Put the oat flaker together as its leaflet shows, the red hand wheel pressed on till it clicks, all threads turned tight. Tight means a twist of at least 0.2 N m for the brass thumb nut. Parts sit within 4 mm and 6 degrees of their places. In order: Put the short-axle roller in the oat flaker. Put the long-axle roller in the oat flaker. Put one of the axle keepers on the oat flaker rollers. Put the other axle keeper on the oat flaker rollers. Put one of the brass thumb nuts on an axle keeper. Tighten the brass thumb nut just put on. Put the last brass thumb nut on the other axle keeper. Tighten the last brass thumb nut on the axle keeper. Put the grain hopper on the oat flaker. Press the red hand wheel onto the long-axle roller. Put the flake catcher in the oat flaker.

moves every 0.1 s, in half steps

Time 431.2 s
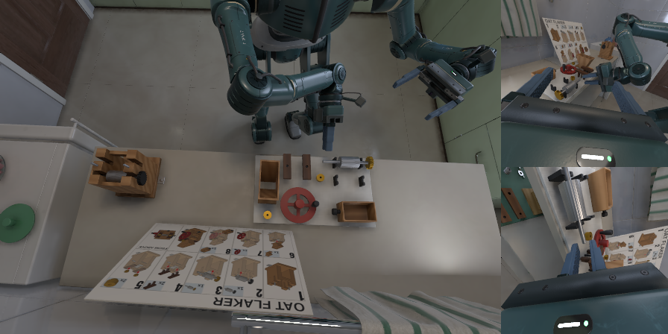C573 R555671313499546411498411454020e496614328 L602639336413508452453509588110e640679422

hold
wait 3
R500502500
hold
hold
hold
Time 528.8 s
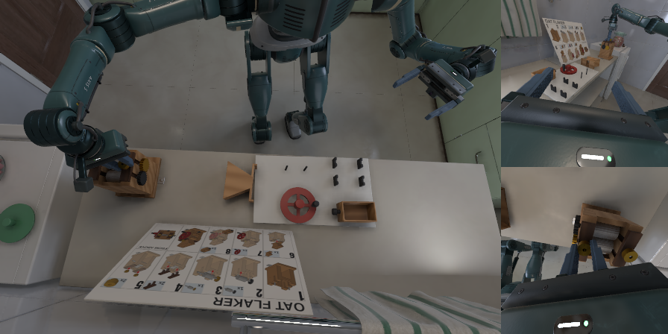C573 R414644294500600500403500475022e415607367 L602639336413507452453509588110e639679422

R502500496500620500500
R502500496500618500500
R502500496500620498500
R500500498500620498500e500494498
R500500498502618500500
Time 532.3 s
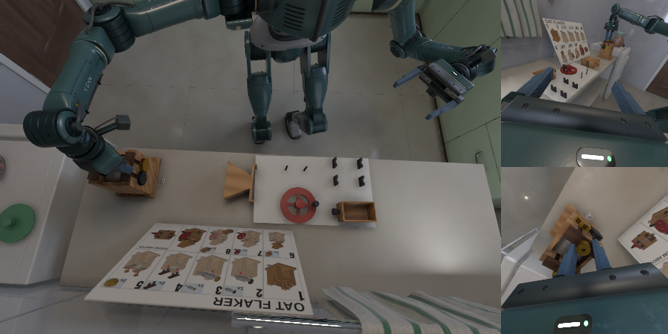C573 R414644293500600500583500444029e415607366 L602639336413507452453510587110e639678422

R500502500500430500500
hold
hold
R500500500500500500500
hold
R500500500500508500489
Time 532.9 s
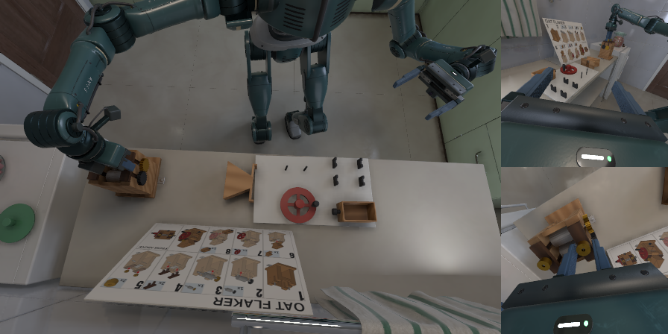C573 R414644293500600500596500472029e415607366 L602639336413508452453509588110e639678422

R500500500500550500500
R500500500500594500500
R502500500500616500500
R502500500500620500500
R502500500502620500492e502494500
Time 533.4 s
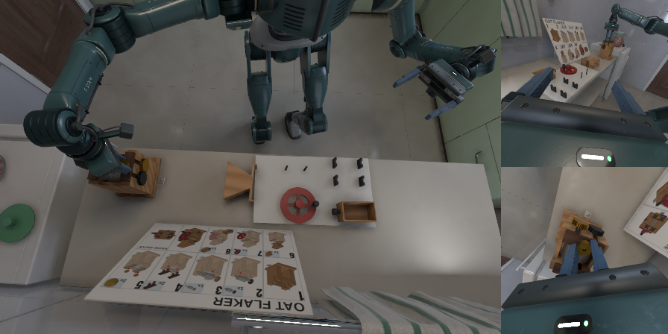C573 R414644293500600499546500411024e415608366 L602639336413508452453510588110e639678422

R504500498502620500500
R504500498500620500500
R504500498500620500500
R504500498500618498500
R502498496500620498500
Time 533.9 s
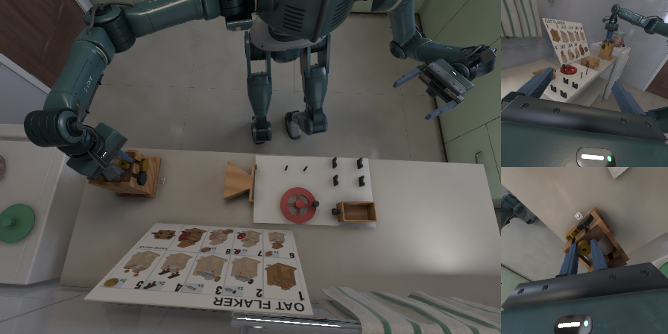C573 R414644294500600500440500420023e415607366 L602639336413508452453510588110e640679422

R502498496500620500500
R502498496500620500500e500494502
R502500496500618500500
R502500496500620500500
R502498496500620500500
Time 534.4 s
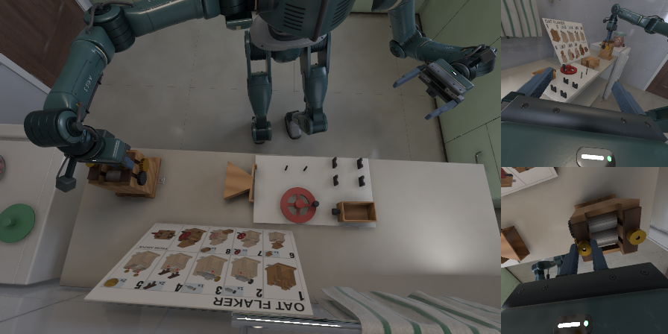C573 R414644294500600500402500520023e415607366 L602639336413508452453510588110e639678422

R502498496500620500500
R500500496500620500500
R500500496500618500500
R500500496500620502500
R500500498500620502500e500494500
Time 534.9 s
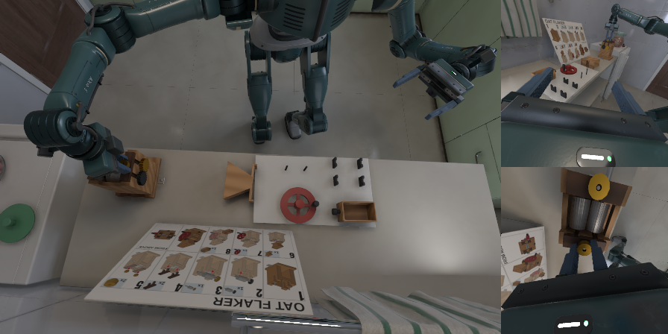C573 R414644294500600500475500597023e415608366 L602639336413507452453510588110e639678422

R500500498500620500500
R500498498500620500500
R500500498500620500500
R500500498500602500510
R500498498500518500500
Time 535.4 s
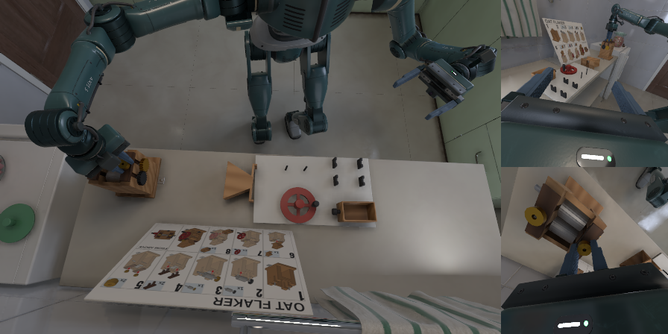C573 R414644293500600499574501567027e415607366 L602639336413507452453510588110e639679422

R500500500500430500503
R500500500500390500500e500494502
R500500500500382500500
R500500500500380500500
R500502500500380500500
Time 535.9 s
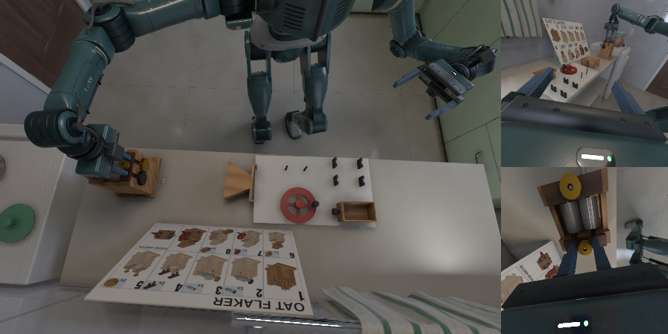C573 R414644293500600500492500600030e415607366 L602639336413508452453510588110e639678422

R500500500498382500500
R500500500498380500500
R500500500500380500500
R500500500500380500500
R500500500498382500500e500492502
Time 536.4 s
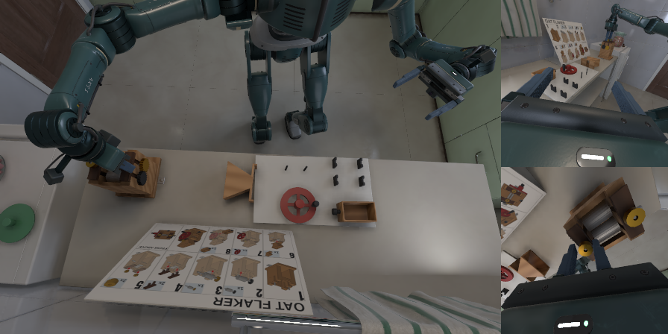C573 R414644293500600500407500536030e415608366 L602639336413508452453509588110e639678422

R500500500498382500500
R500498500500382500500
R500500500500380500500
R500500500500380500500
R500500500498380500500
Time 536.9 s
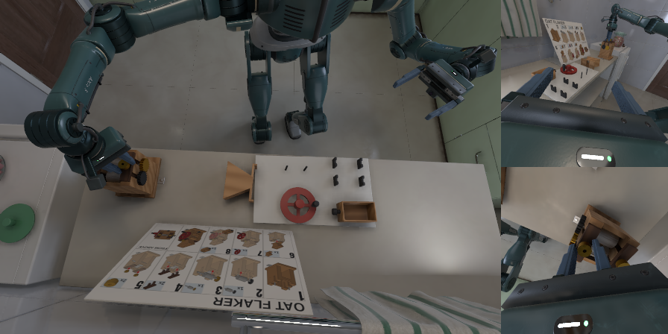C573 R414644293500600500427500432030e415607366 L602639336413508452453510588110e640679422

R500500500498382500500
R500500500500382500500
R500500500500380500500
R500500500500380500500e500494502
R500500502500382500500
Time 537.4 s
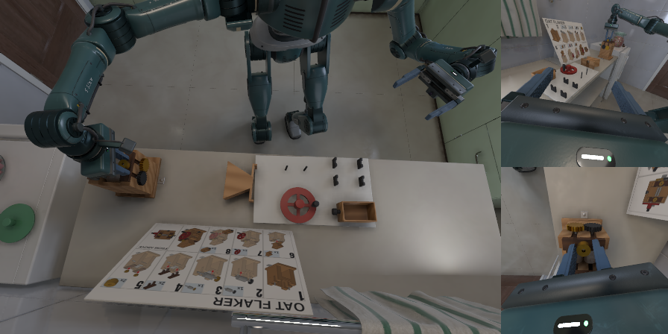C573 R414644293500600500530500405030e415607366 L602639336413507452453509588110e639679422

R500500500500380500500
R500502500500380500500
R500500500498390500500
R500500500498432500500
R500500500500474500500
